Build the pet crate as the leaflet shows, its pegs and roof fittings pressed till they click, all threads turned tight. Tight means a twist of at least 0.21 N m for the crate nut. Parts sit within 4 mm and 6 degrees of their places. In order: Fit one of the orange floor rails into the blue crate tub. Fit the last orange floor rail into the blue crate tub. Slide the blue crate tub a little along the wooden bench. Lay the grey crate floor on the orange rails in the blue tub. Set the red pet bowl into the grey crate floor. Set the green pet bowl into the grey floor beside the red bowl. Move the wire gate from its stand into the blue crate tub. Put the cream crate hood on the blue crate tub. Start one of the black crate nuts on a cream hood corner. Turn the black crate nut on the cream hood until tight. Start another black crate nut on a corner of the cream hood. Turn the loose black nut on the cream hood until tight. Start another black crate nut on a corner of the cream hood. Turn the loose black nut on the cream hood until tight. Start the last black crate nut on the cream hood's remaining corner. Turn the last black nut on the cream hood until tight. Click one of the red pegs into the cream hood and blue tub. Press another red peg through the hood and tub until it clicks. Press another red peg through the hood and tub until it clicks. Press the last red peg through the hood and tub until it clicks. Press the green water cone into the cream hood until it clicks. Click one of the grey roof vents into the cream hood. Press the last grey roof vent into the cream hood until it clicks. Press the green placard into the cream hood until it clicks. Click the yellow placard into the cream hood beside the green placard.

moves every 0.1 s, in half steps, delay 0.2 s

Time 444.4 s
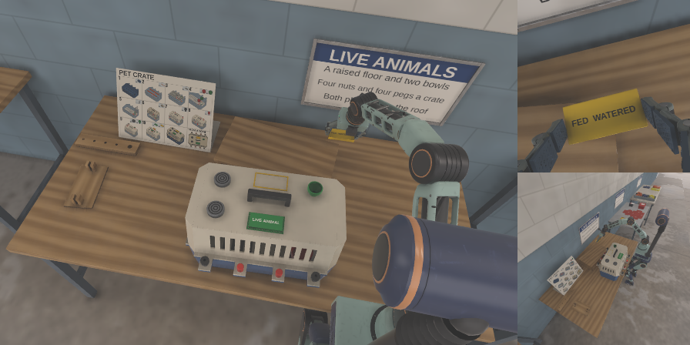C554 R589738474504591541599501487098e605640365

R433456435
R432458433
R432460433
R433460435
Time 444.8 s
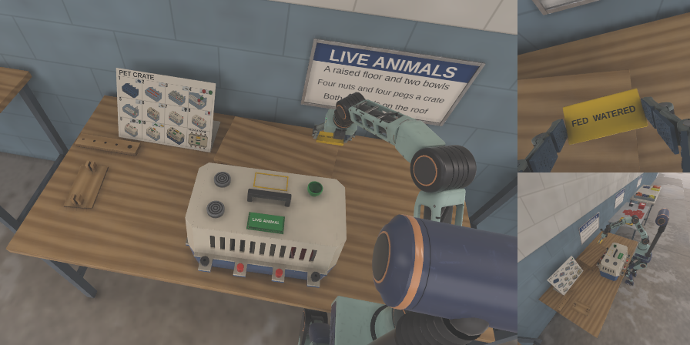C554 R574729460504591541599501488098e599631353

R432460433
R430462434500500500500
R430464434
R430466434
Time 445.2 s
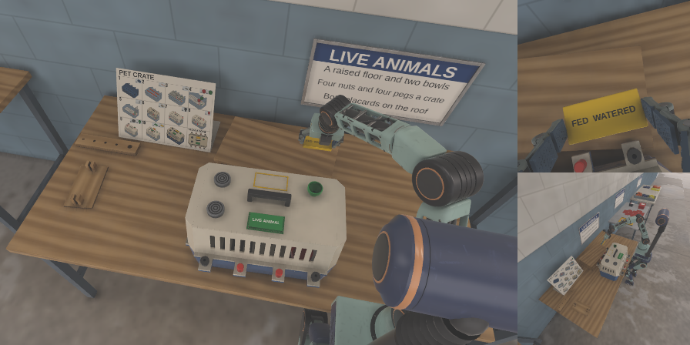C554 R559720445504591541599501488098e594624342

R430470430
R430476430
R429482428
R429490426
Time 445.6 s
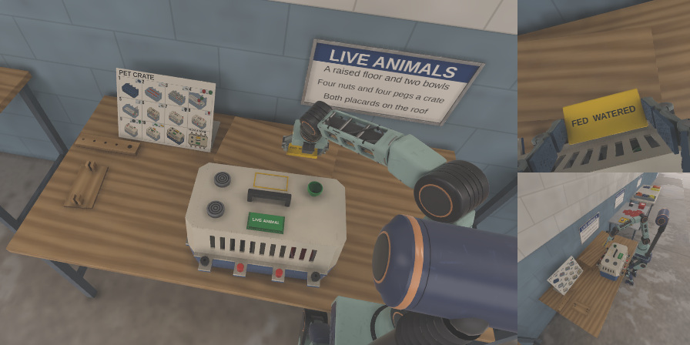C554 R544713430504591541599501488098e591621333

R431496427
R437502437
R452504450
R467504466
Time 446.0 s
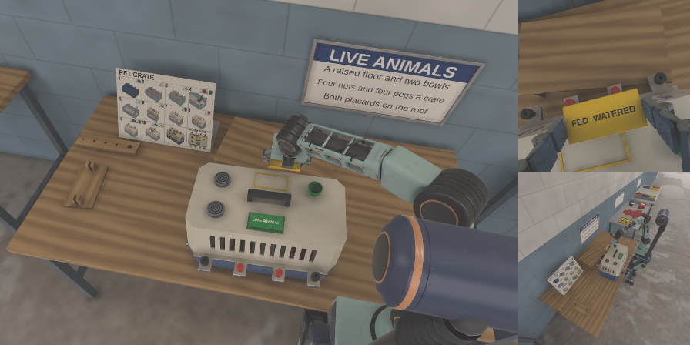C554 R529711414504591541599501488098e587620328

R484504483
hold
hold
hold
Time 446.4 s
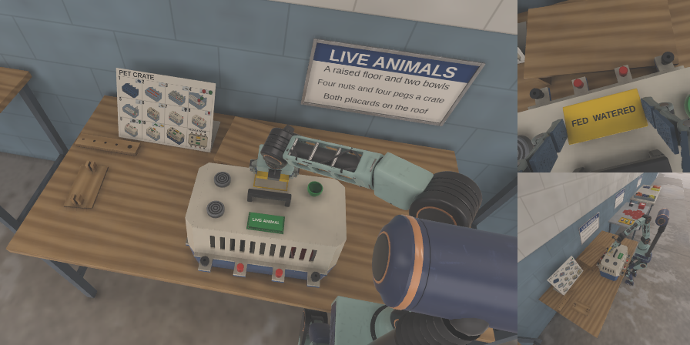C554 R523711408504591540599501488098e586620328

R498516500500498500500e504502509
R498534500
R498542502
R496538501
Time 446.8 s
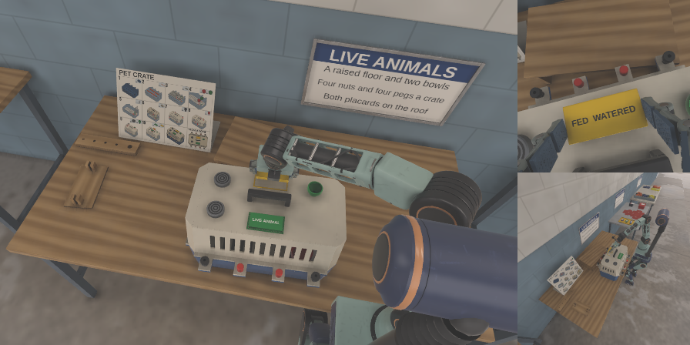C554 R523714408504591540599501489098e585620329

R498532500
R498524500
R500512500
hold
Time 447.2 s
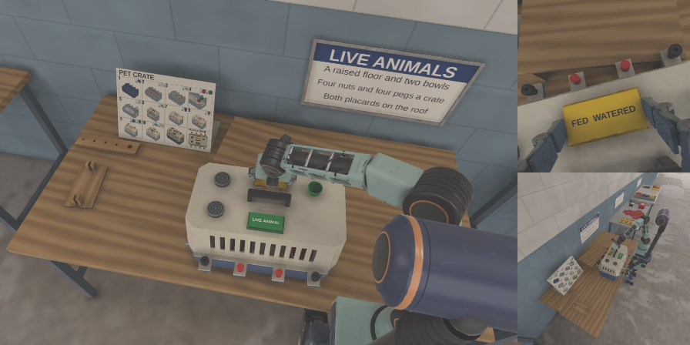C554 R522722408504591540599501489098e584622332

hold
R502518500
R502528498
R503540495498500498500
R503548495
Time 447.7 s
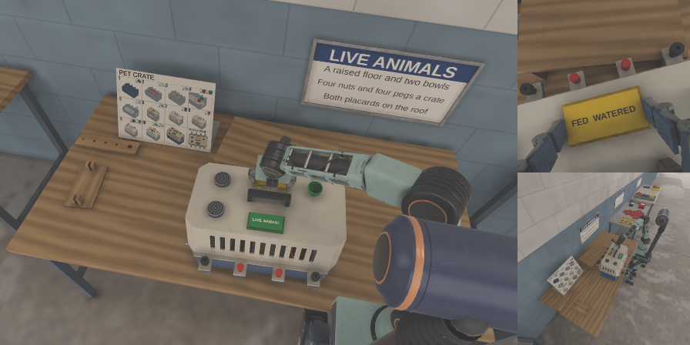C554 R522722408503591541599501489099e583622332

R503550495493502497500
hold
hold
hold
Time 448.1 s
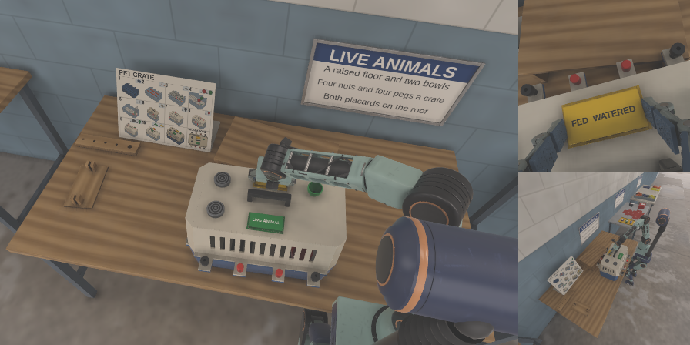C554 R522723408503591542599501489099e583622332

R502534498494500499500
R502520498
R500508500496500499500
R500498500
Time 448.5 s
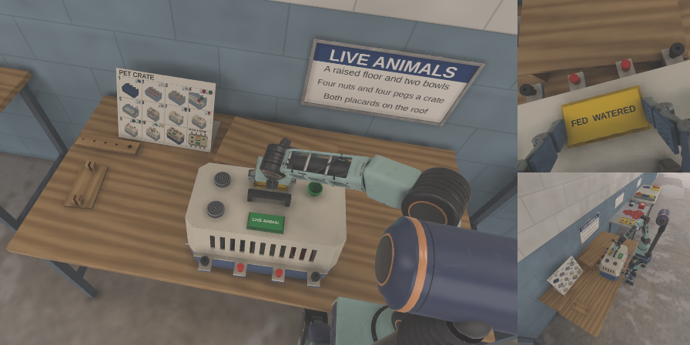C554 R522723408504591542599501489099e583622332

R500494500498500500500
hold
hold
R500494500498500500515
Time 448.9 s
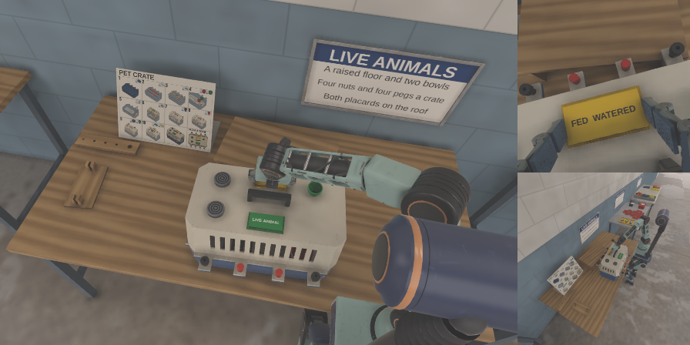C554 R522723408504591541599501489098e584622331

hold
hold
hold
hold
hold
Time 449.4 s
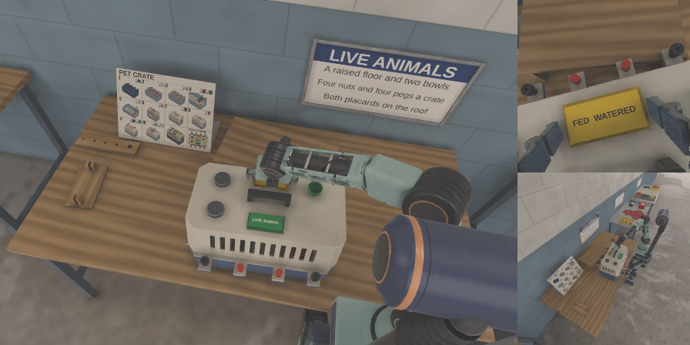C554 R522722408504591541599501489114e584622331

R500502500
hold
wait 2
R500478500
R500452498
